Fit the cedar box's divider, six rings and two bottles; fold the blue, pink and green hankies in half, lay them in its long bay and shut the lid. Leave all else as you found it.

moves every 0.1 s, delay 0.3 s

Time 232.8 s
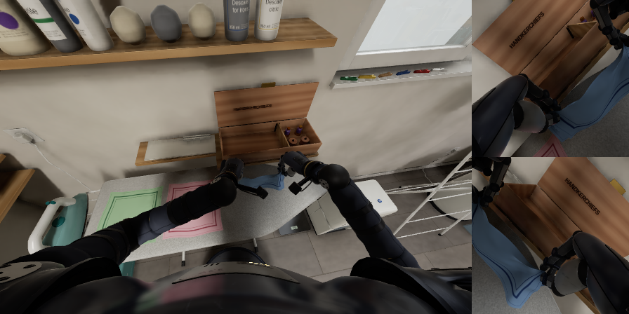C555 R550637332490597521458476588000t515533624i523547624m506544624r490543556l478541551e607620238 L506637326504597523483524404000t516462625i525450625m506451626r490457556l478458551e427625271 E500554

R501473514506500503500 L500473513506499499500e505494513
R501474515506500503500 L501474514506499499500e505493513
R501475516505499503500 L501475514506500499500
R501475516505499503500 L500475516506500499500
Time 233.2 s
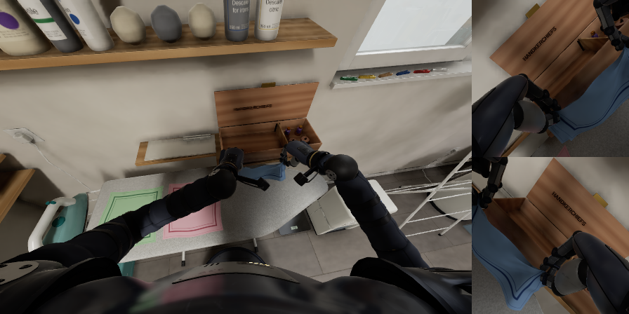C555 R550627337486595528458469585000t515533624i523547624m506544624r490543556l478541551e608619242 L506627331506595530484531406000t516462625i525450625m506451626r490457556l478458551e428624275 E500554

R501476517506500503500 L501476517506499499500
R501477519506500502500 L501477517506499499500
R501479520505499502500 L500478519506500499500
R500481521504499503500 L499481520505500499500
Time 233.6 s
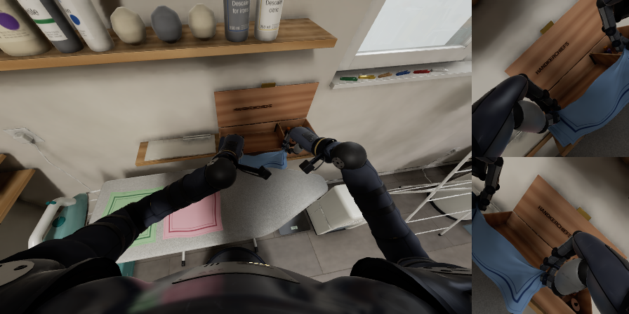C555 R551614345481591536459459582000t515533624i523547624m506544624r490543556l478541551e609618250 L506615338507592540485540410000t516462625i525450625m506451626r490457556l478458551e431620282 E500554

R499485522504500502500 L498486521504499499500
R498489521503500501500 L498490521503499500500e499492511
R498493520502500501500 L498493521503500500500e497492510
R497496520 L497495520
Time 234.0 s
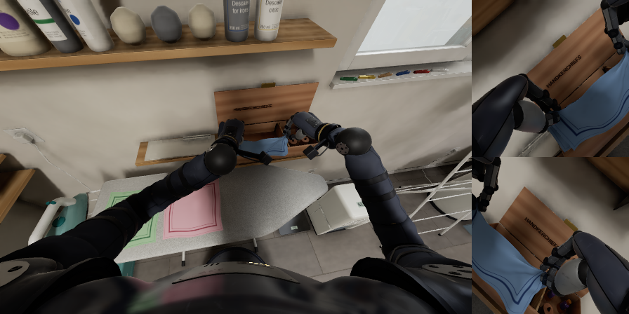C555 R551606353478588542460453579000t515533624i523547624m506544624r490543556l478541551e608617256 L506606346508588546486547413000t516462625i525450625m506451626r490457556l478458551e432618286 E500554

R497498518 L497498518
R497499516501500500500 L497499516
R497500513 L497499513
R498499511 L498500511
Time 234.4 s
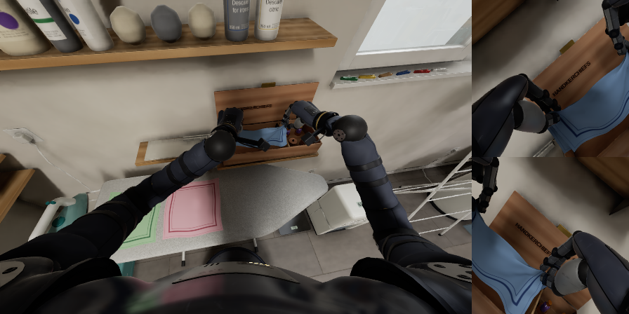C555 R550603363477587544461450577000t515533624i523547624m506544624r490543556l478541551e605615266 L505603356508587549487550414000t516462625i525450625m506451626r490457556l478458551e431614290 E500554

R499500508 L498500508
R499500506 L499500506
R499500503
hold
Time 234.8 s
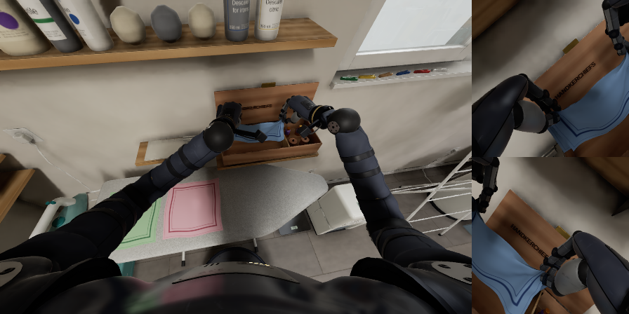C555 R549603368477586545461450577000t515533624i523547624m506544624r490543556l478541551e603615269 L504603361508587549487550414000t516462625i525450625m506451626r490457556l478458551e431613291 E500554

hold
hold
hold
hold
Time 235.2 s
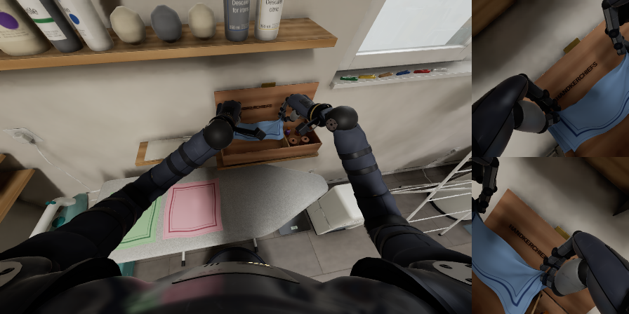C555 R549603370477586545461449577000t515533624i523547624m506544624r490543556l478541551e603614270 L504603363508587550487550415000t516462625i525450625m506451626r490457556l478458551e431613291 E500554

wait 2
R500503500499500500500 L500503500499500500500
R501506500498500499500 L500506500498500500500
R501509500498500499500 L501510499497500500500
R501511500497500498500 L501513499497500500500
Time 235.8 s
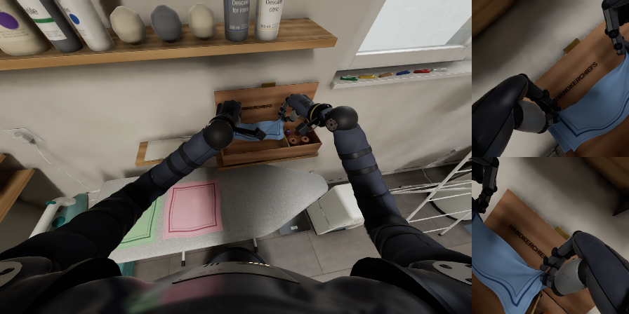C555 R549603370477586545461449577000t515533624i523547624m506544624r490543556l478541551e603615270 L504603363508587549487550414000t516462625i525450625m506451626r490457556l478458551e431613291 E500554

R500514500497500498500 L501514499497500501500
R501514500497500498500e497503499 L501515499496499501500
R501514499496500498500 L501515499496499501500
R501513498496500498500 L501514498496500501500e499501498
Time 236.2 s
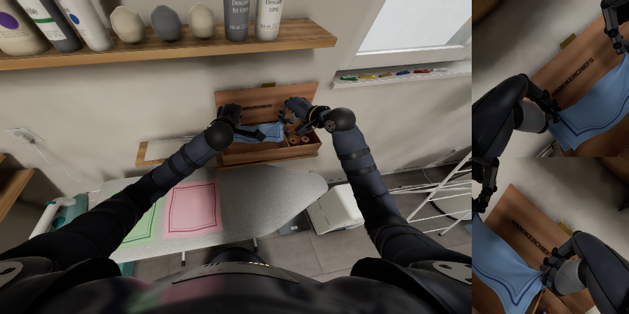C555 R549607370479589541459454579000t515533624i523547624m506544624r490543556l478541551e603615270 L505608363508589546486546412000t516462625i525450625m506451626r490457556l478458551e431614290 E500554

R501511495497500498500 L502513495496500500500e499500498
R501509491497500498500 L502512493496500500500
R502507487497500499500 L502510491496500501500
R502506487497500499500 L502509490497500501500
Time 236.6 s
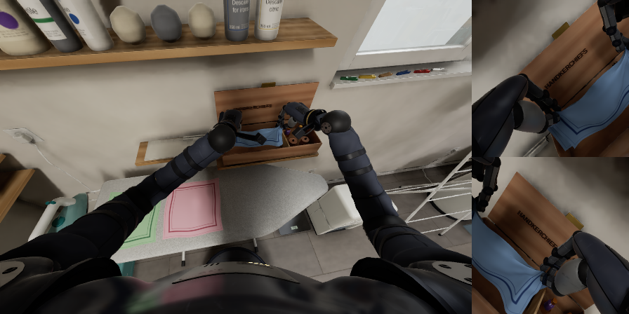C555 R550613369481591537458459581000t515533624i523547624m506544624r490543556l478541551e602615269 L505614362506591540486541410000t516462625i525450625m506451626r490457556l478458551e432615289 E500554

R501507490497500499500 L502509491497500500500
R500508495497499498500 L501510494497500500500
R499510501 L500510497
R498511507498500499500 L500510498498500500500
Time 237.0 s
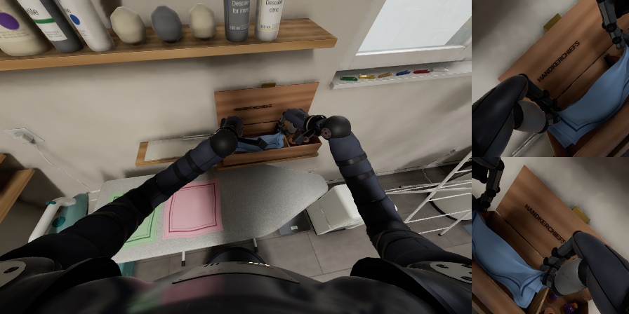C555 R550617364483593533458463583000t515533624i523547624m506544624r490543556l478541551e604616266 L506619358505593536486536408000t516462625i525450625m506451626r490457556l478458551e432616287 E500554

R498511510 L500510499
R498511511 L501509499499500500500
R498511511499500499500 L501509499499500501500
R498511511 L500509500
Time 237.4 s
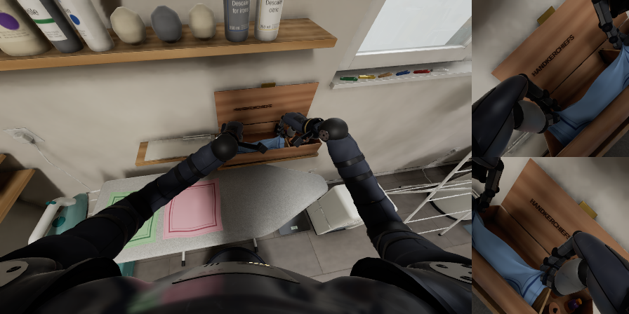C555 R550621365485594530456467584000t515533624i523547624m506544624r490543556l478541551e603616267 L506623356505594533486533407000t516462625i525450625m506451626r490457556l478458551e432617286 E500554

R498511510 L499510504499500500500
R498511510 L498509508
R498510510500500500500 L498508510
R498509510 L498508512
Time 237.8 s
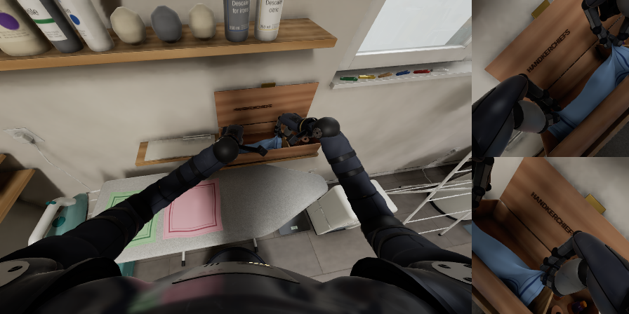C555 R549626370486595528456468584000t515533624i523547624m506544624r490543556l478541551e600616270 L506627356505595531486532406000t516462625i525450625m506451626r490457556l478458551e432618285 E500554

R498509510 L497508512
R498508509 L498507511
R499507507 L498506509
R500505505 L499504507
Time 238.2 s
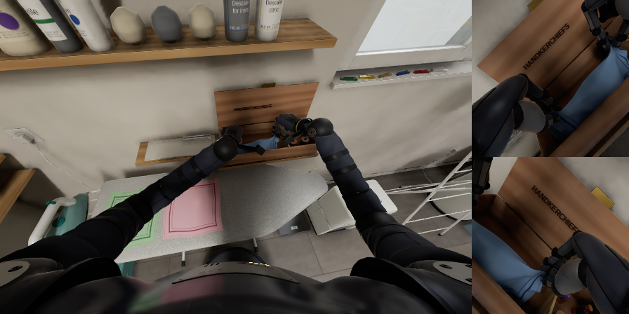C555 R548631374486595528456469584000t515533624i523546624m506544624r490543556l478541551e597617272 L506631361505595531486531406000t516462625i525450625m506451626r490457556l478458551e432618285 E500554

R500502502
hold
hold
hold
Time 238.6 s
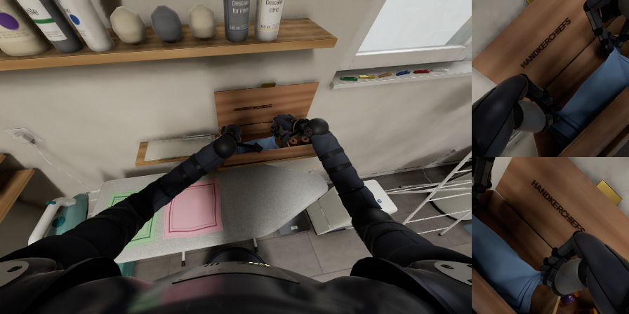C555 R548634377486595528456468584000t515534623i523546624m506542623r490543556l478541551e596617274 L505634365505595531486531406000t516462625i525450625m506451626r490457556l478458551e433618286 E500554

L499500500
hold
R500502501 L499501502
R499503503 L499503504501500500500
R498505505501500501500 L498505506
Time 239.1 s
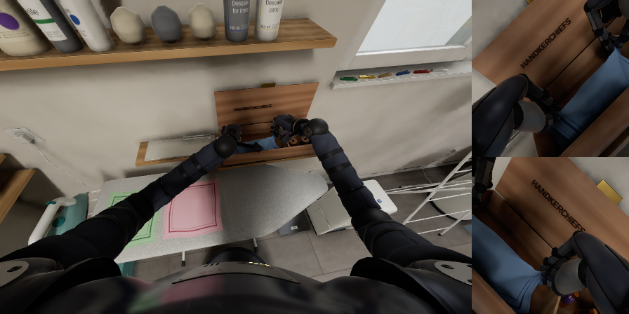C555 R548634377486595528456468584000t515534623i523546624m506542623r490543556l478541551e596617273 L505634365505595531486531406000t516462625i525450625m506451626r490457556l478458551e432618286 E500554

R498507507502500501500 L498507508502500500500
R498508508503500501500 L497508511503500499500e497499502
R498508509503500501500 L497509512503500499500
R498509509502500502500 L497509512503500500500
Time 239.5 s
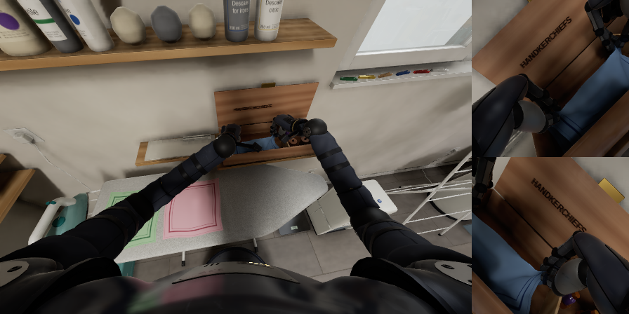C555 R548635379485595529456468584000t515534623i523546624m506542623r490543556l478541551e595617274 L504635366505595532486532406000t516462625i525450625m506451626r490457556l478458551e432618286 E500554

R498509509502500502500 L497509512503500500500
R499510508503500501500 L497510511503500499500
R499511508503500501500 L498511511
R498511507502501501500 L498511510502500500500
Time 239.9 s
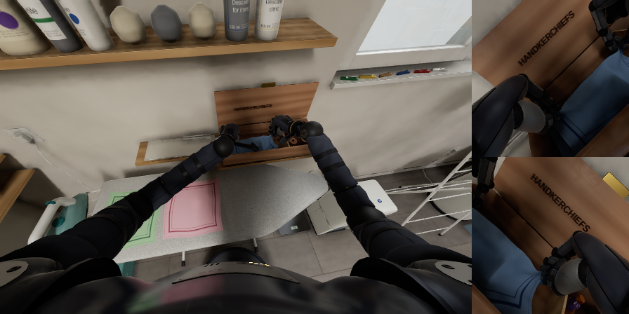C555 R547639383483593532457463583000t515534623i523546624m506542623r490543556l478541551e593618275 L503639372505593536486536408000t516462625i525450625m506451626r490457556l478458551e432617286 E500554

R499511507502501501500 L498511510503500500500
R499510507502500501500 L498511509
R499509507 L498509508502500499500
R499507505502500501500 L499507507
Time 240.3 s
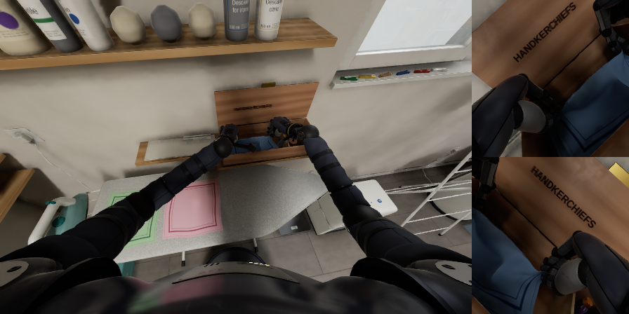C555 R546644387482592536458460582000t515534623i523546624m506542623r490543556l478541551e591618276 L502644377506592539487540409000t516462625i525450625m506451626r490457556l478458551e433618286 E500554

R499506503 L499506505501500500500
R500504502 L499503503
R500501501
hold
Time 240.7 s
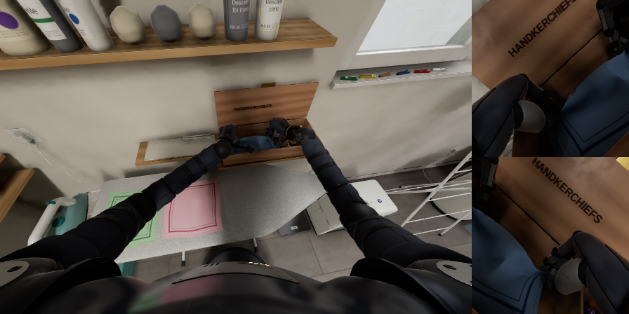C555 R546647389480591538458458581000t515534623i523546624m506542623r490543556l478541551e590618277 L502647380507591541487542410000t516462625i525450625m506451626r490457556l478458551e433618285 E500554

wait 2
Rt501506498i499498499m500502500 Lt500489496i498504498m500504497r500501500l500500501
Rt501501500i501507501m501512502r500498503l501499504 Lt500498498i499496500m500495499r500502504l501501504
Rt500495501i502516502m501520503r500499505l501498507 Lt499507499i500489500m500486499r500502507l501502506
Rt500493501i501516501m500518502r500498508 Lt499511500i501485501m500485500r500501505l501502506
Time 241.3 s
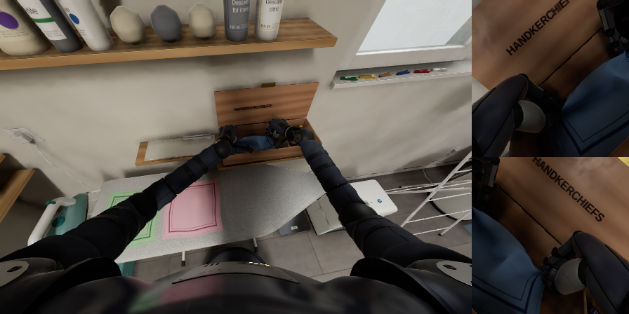C555 R546648390480590538459457580000t515534623i523546624m506542623r490543556l478541551e589618277 L501648381506591542487542410000t516462625i525450625m506451626r490457556l478458551e434618286 E500554

Ri500512500m500512500l500499504 Li500488500
Ri499506500m500506500r500499504 Lr500500502l501501502
Rl500500501 Ll500500502
Lr500500502
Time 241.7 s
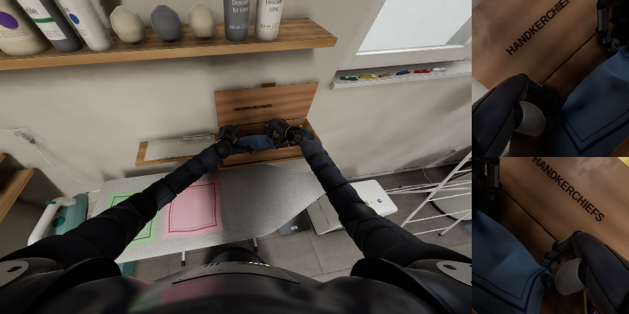C555 R546648390480590538459457580017t515530624i525562626m506562625r490541563l479539558e589618277 L501648381506591542487542410017t515469624i525437626m506437625r490459562l478461557e434618286 E500554

Lr500500502l500500501
hold
Lr500501501
hold
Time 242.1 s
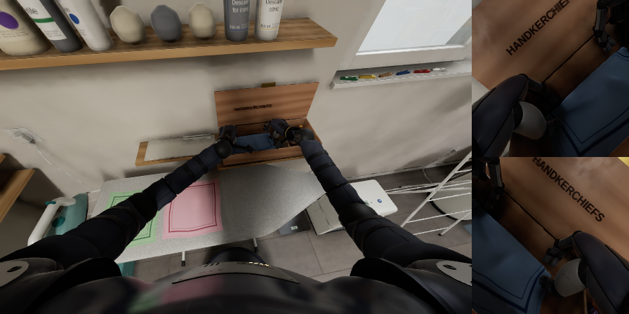C555 R546648390480590538459457580023t515528624i524566626m506566625r490540566l478539559e589618277 L501648381506591542487542410024t515472624i524434625m507434625r490459565l478461560e434618286 E500554

L500499500
R500498500 L500498501
R500496500 L500496501
R500494500t500499500 L500495501m500499500
R500492500i500501500m500501500 L500492501
R500489500 L500489501t500501500
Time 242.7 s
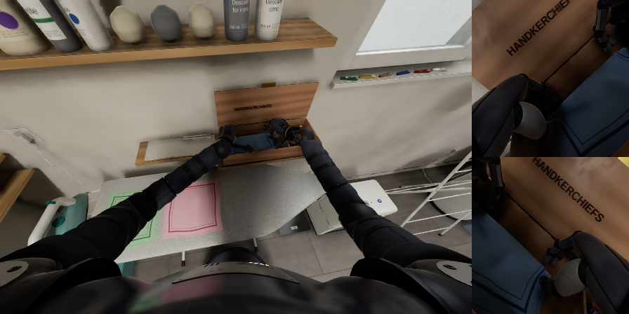C555 R546647390480590538459457580023t515528624i524566626m506566625r490540566l478539559e589618277 L501647381506591542487542410024t515472624i524434625m507434625r490460566l478461560e434618286 E500554

R500486499499500499500t500498500i500502500m500502500 L500485501t500502500i500498500m500498500
R501483498498500499500t500499500i500501500m500501500 L500483500498500500500t500501500i500499500m500499500
R501480496497500499500t500495500i500504500m500504500 L500481497497500500500t500504500i500496500m500496500e496491509
R501478493496500498500t500499500i500501500m500501500 L501478493496500501500t500501500i500499500m500499500
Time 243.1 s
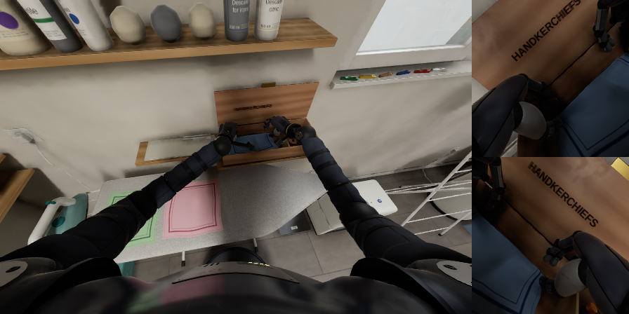C555 R546643390481591538458458581025t515527624i524567626m506567625r490540566l478539559e590617278 L501643382506591542487542410025t515473624i524433625m507433625r490460566l478461560e433617287 E500554

R501478490495500497500t500494500i500506500m500506500 L502477490494500501500t500506500i500494500m500494500
R501479487495500497500t500499500i500502500m500502500 L502479488493500501500t500501500i500498500m500499500
R502482486495500497500t500494500i500506500m500506500 L503482487494500501500t501506500i500494500m500494500
R502485486495500498500t500499500i500501500m500501500 L503486486494500501500t501501500i500499500m500499500
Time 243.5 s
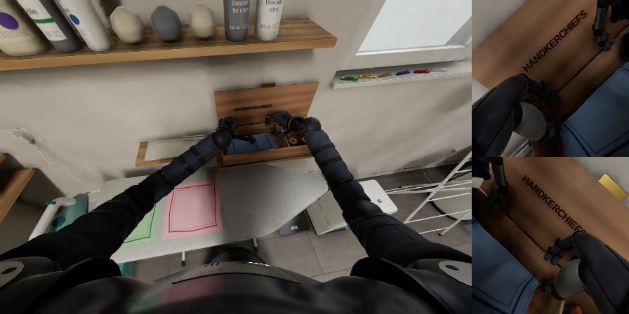C555 R546634387484593532457464583032t515524624i524570626m506570625r490540566l478539559e592615279 L502634379505593536487536408032t514476624i524430625m507429625r490460566l478461560e432613291 E500554

R502489488495500498500t500495500i500505500m500505500 L503489487495500501500t500506500i500495500m500495500
R502491489496499498500t500499501i500500499m500500499 L502491489496500501500t500501500i499500500m499500500
R501493491497499498500t500496501i500503500m500503500 L501493491497500500500t500504500i500497500m500497500
R500495493497500499500t500497500 L501494494497500500500i500498500
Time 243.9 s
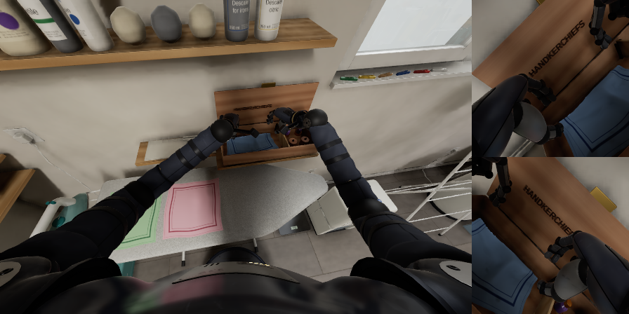C555 R547627381487596526456471585040t515520624i524575626m506575626r490540566l478539559e595614279 L503627373504596528486528405040t515481624i524425625m507425626r490460566l478461560e433612293 E500554

R500497496 L501497496
Rm500501500 Lm500499500
hold
hold
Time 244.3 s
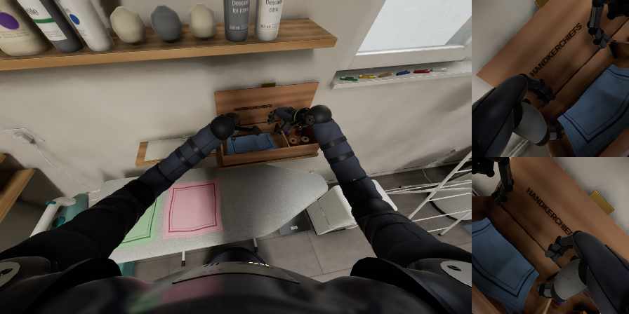C555 R548625378489597522456475586047t515516625i524577626m506577625r490540566l478539559e597613279 L503625370504597524486524404046t515484624i524423625m507423626r490460566l478461560e433611293 E500554

R498500494 L498500494
R496501487499500499500i500501500 L495501487499501500500i500499500
R493502479 L493502480
R490501473499500499500 L491501475498500501500
R489502467498501499500 L489502468498500501500e484506488
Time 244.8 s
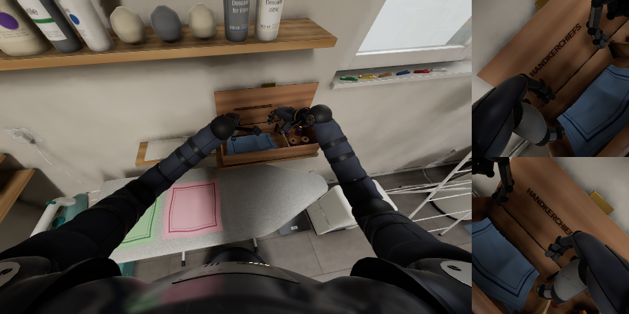C555 R547625375489597522455476586048t515515624i524578626m507578625r490540566l478539559e597613278 L503625368504597524486524404047t515484624i524422625m507422626r490460566l478461560e432612292 E500554

R488503463498501499500t500499500m500501500 L488502463498501500500t500501500m500499500e480506485
R486503460497500499500 L486504460497501500500
R484504459497500499500e498511479 L485504460497501501500
R482507461497501499500 L482507463497500501500
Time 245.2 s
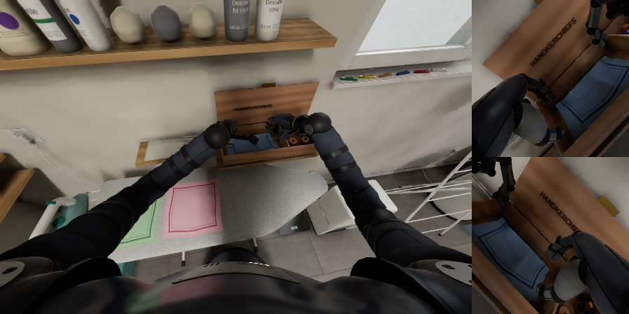C555 R544626365490597520456478587048t515515624i524578626m507578625r490540566l478539559e598616273 L499626358503598522485522404048t515484624i524421625m507422626r490460566l478461560e427614288 E500554

R478510465497501499500 L478511467496500501500
R472515472497500498500 L472515472496501501500
R468519476497500498500 L468519476496501501500
R466520478497500499500 L466521479496500500500
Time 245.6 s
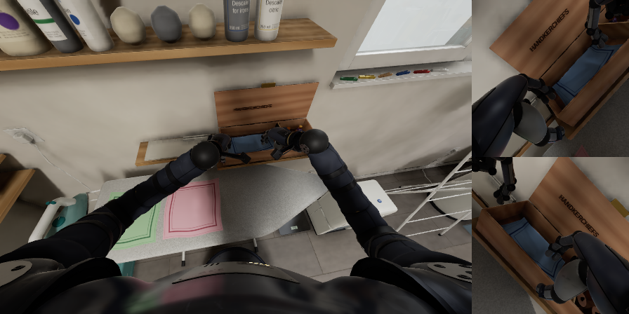C555 R536629346492598516457482588049t514515624i524578626m507579625r490540566l478539559e597622262 L491629340503598518484518403049t515485624i524421625m507421626r490460566l478461560e416618277 E500554

R465520478496500499500 L466521479496500500500e463489470
R466520478496501498500 L467520479497501501500e463484471
R467520479497501498500 L468519480497501501500
R468520480498500499500 L469519480497500500500
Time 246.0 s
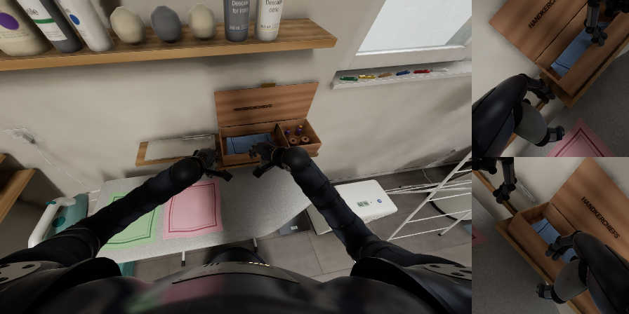C555 R524636336494599513456486589049t514515624i524578626m507579625r490540566l478539559e590626259 L479636330502599513483513402049t515485624i524421625m507421626r490460566l478461560e404617266 E500554

R469519481498500499500 L469519481497500500500
R471518483498500499500 L470519483497500501500
R472518484497500499500e485503500 L472519485497500501500
R473519487e491501506 L473519488
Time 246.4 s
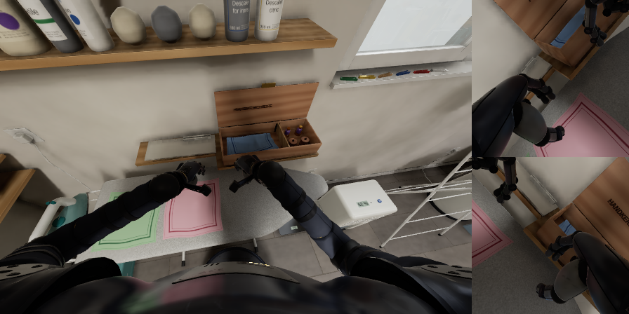C555 R508646326496600508457492590049t514515624i524578626m507579625r490540566l478539559e577632254 L463646320502600508482508402049t515485624i524421625m507421626r490460566l478461560e386607251 E500554

R474519490499500499500e488501504 L474519490498501500500
R476518491498500499500 L475518491
R476517491 L476517491498500500500
R477517491499500500500 L477517491
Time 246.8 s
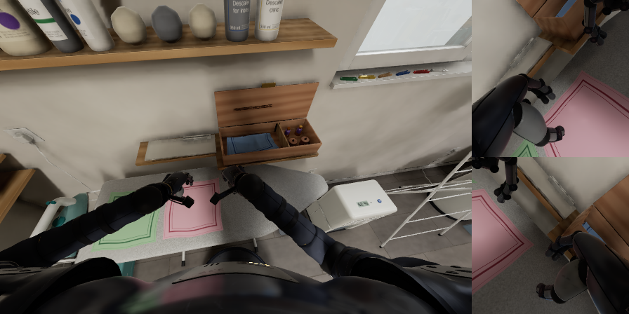C555 R495654320498600504457495590049t514515624i524578626m507579625r490540566l478539559e571633255 L451654314501600504482505402049t515485624i524421625m507421626r490460566l478461560e377597243 E500554

R479516492499500500500 L479516492499500501500
R482515494499500500500 L482515494499500501500
R484515495499500500500 L485515495
R488515496 L488515496499500500500
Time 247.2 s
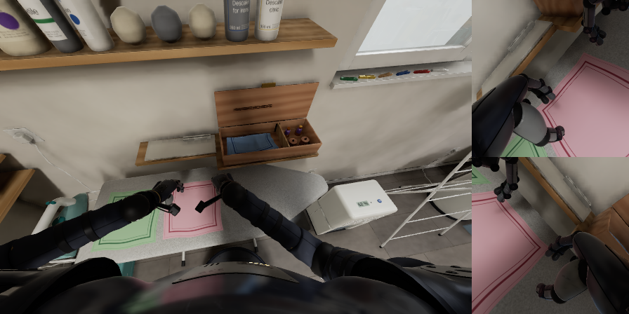C555 R486661316499600502457497590049t514515624i524578626m507579625r490540566l478539559e565634254 L442660310501600502481502402049t515485624i524421625m507421626r490460566l478461560e374590239 E500554

R491515496 L490515496
R494515497500500500500 L493515497
R496514498 L496515498
R497514499 L498514499
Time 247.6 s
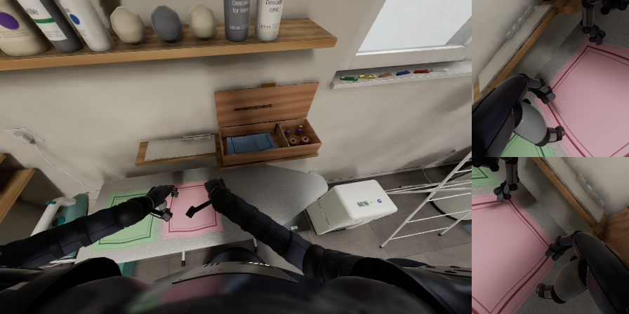C555 R479667314499600501457499590049t514515624i524578626m507579625r490540566l478539559e559634252 L435667308500600501481501402049t515485624i524421625m507421626r490460566l478461560e372587237 E500554

R498513499 L499513500
R500511499 L500512500
R500510500 L500510500
R501509500 L500508500
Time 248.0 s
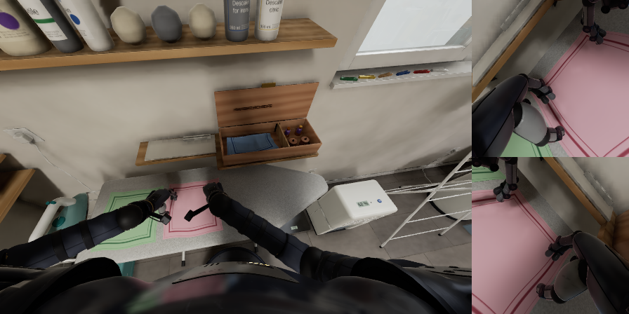C555 R477675313500600501457499590049t514515624i524578626m507579625r490540566l478539559e558634251 L432674307500600500481501402049t515485624i524421625m507421626r490460566l478461560e373590235 E500554

R500507500 L500507499
R500505500 L500506499
R500503500 L500504500
R500502500
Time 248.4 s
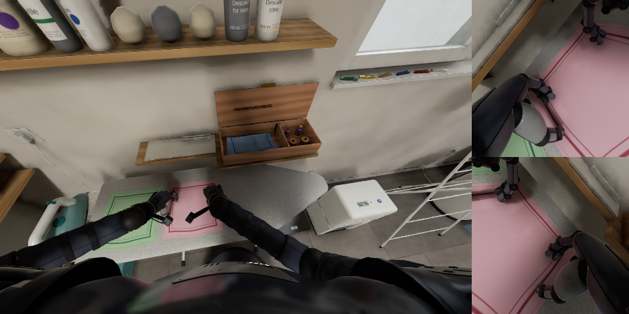C555 R477679313500600501457499590049t514515624i524578626m507579625r490540566l478539559e558634250 L432679307501600501481501402049t515485624i524421625m507421626r490460566l478461560e375593235 E500554

Rt501500500
hold
Lm500499500
Rt501504500i500495500m500496500 Lt500496500i500504500m500504500
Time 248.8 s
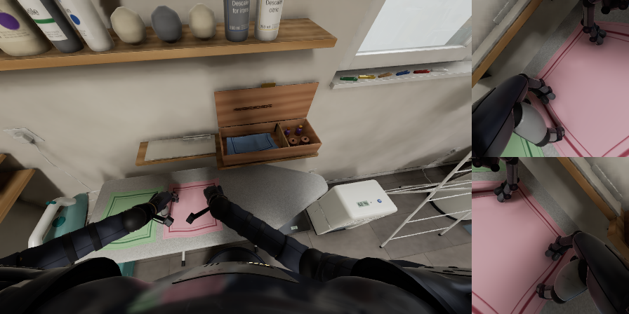C555 R477680313499600501457499590049t514515624i524578626m507579625r490540566l478539559e557634250 L432680307500600501481501402049t515485624i524421625m506421625r490460566l478461560e375593235 E500554

Rt501505500i500494500m500495500 Lt500495500i500505500m500505500
Ri500494500m500495500 Li500505500
Rt501505500i500494500m500495500 Lt500495500i500505500m500505500
Ri500494500m500495500 Li500505500m500505500
Rt501505500i500493500m500495500 Lt501495500i500505500m500505500
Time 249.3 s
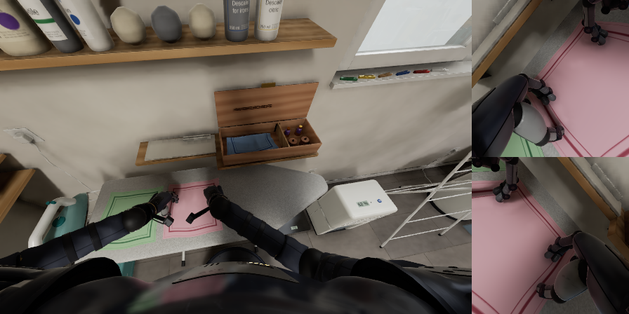C555 R477680313499600501457499590044t514516624i524574626m507575625r490540566l478539559e557634250 L432680307500600501481501402044t515484624i524425625m506425625r490460566l478461560e375593235 E500554

Rt501505500i500493500m500495500 Lt501494500i500505500m500505500
Rt500506500i500493500m500495500 Li500505500m500505500
Rt500506500i500493500m500495500 Lt501493500i500506500m500505500
Rt500506500i499492499m500495500 Lt501493500i500506500m500505500
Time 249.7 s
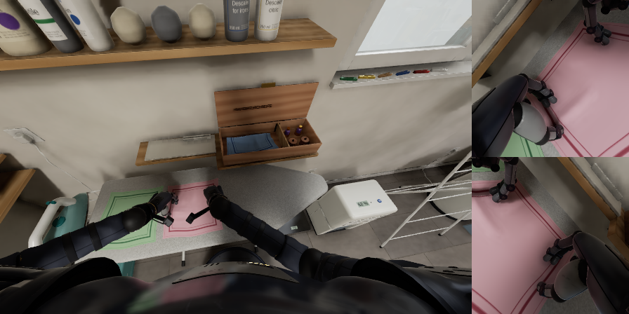C555 R477680313499600501457499590034t515518625i524565626m506568625r490540566l478539559e557634250 L432680307500600500481500402036t514482625i524431626m506431625r490460566l478461560e375593235 E500554

Rt500507500i499492499m500495500 Lt501492500i500506500m500505500
Rt501507500i500493500m500494500 Lt500491499i500506500m500505500
Rt501508500i500495500m500494500 Lt500490499i500506500m500505500
Rt501509499i500493499m500494500 L500502502500499500500t501491499i500507500m500505500
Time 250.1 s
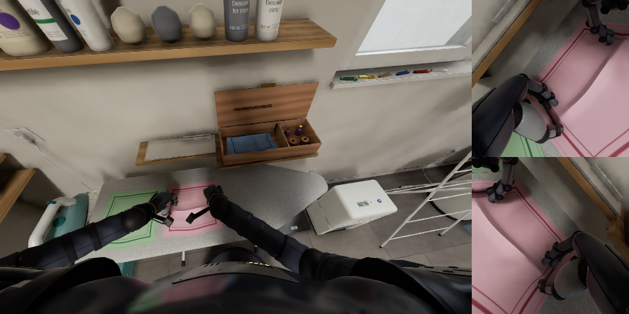C555 R476680313499600501457499590021t514523625i524556626m506562626r490540566l478539559e557635250 L432680307500600500481500402026t515479625i524438626m506437625r490460566l478461560e375593235 E500554

Rt501505499i500493498m500494499 Lt500494500i500507500m500506500
Rm500494500 Lt500495500i499508499m500506500
Rm500495500 Lt500495500i499508498m500506500
Rm500495500 Lt500494500m500506500
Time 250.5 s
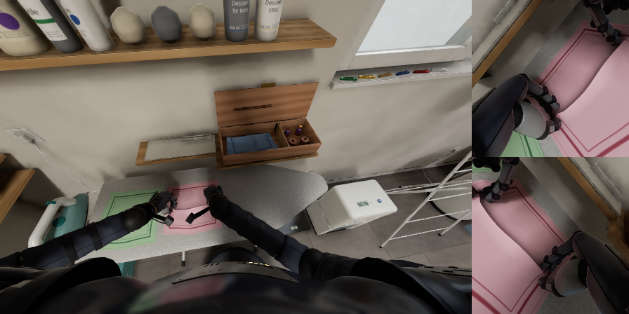C555 R476680313499600501457499590010t515527625i524550626m507555626r490540566l478539559e557634250 L432680308500600500482501402011t515469624i524444626m506443626r490460566l478461560e375593235 E500554

Rt500506499i499501501m500499499 Lt500494500m500506500
Rt501511498i499499500m499497498r500501498l501500498
Rr500500497 Lt501492498i499504499m499504498l500500499
Ri499497499l501500497 Lt501488496i498506498m499506497r500500497l501500497
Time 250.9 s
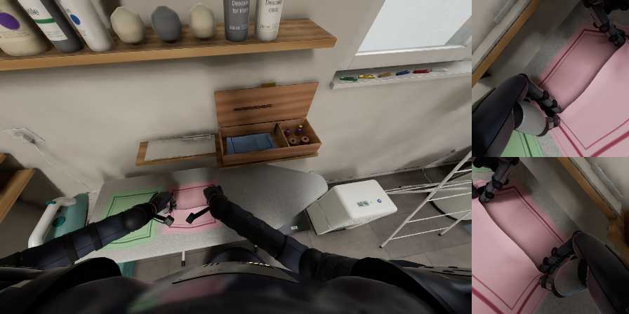C555 R476680313499600501457499590004t515529625i524547624m507549625r490540566l478539559e557634250 L432680307500600500482500402000t515465625i524451625m507451626r490460566l478461560e375593235 E500554

Rt500506499m500498500r500500497
Rr500500497l500500498 Lr500500497l501499497
Rt500507498m500498499r500500497l500500498 Lr500500497l501500497
Ri499496498m500497499r500500497l500500498 Ll500500498
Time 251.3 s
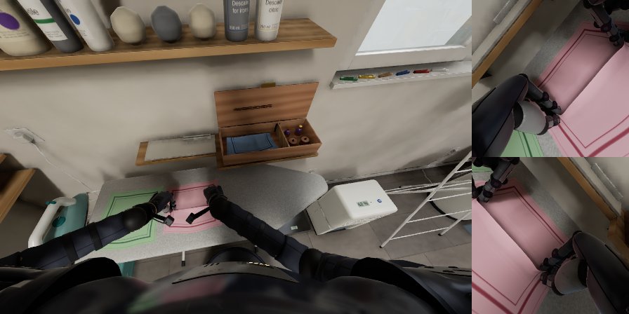C555 R476680313499600501457499590000t515534624i523547625m506548624r490540562l479539556e557635250 L432680307500600500482500402000t514465625i524453625m507452626r490460564l479461557e375593235 E500554

Rl500501498 Lr500500497l500500498
Rr499501498 Ll500499498
Rl500501499 Lr500499498
Rr500501499l500501499 Ll500499499
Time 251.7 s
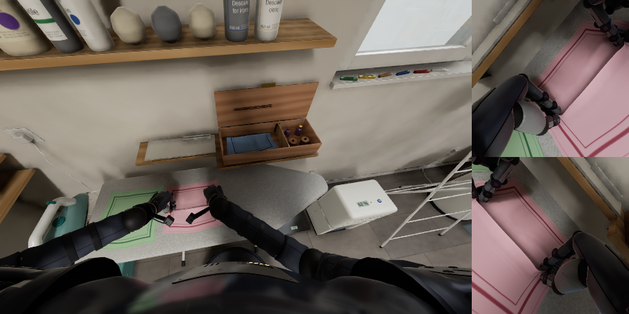C555 R476680313499600501457499590000t515534624i524547625m506547625r491540559l479540553e557635250 L432680307500600500482500402000t514465625i524453625m507452626r490460560l479461555e375593235 E500554

Rr500502499 Lr500499499l500499499
Lr500499499
L499502500
Lr499499499
hold
hold
R501500500
L499501500
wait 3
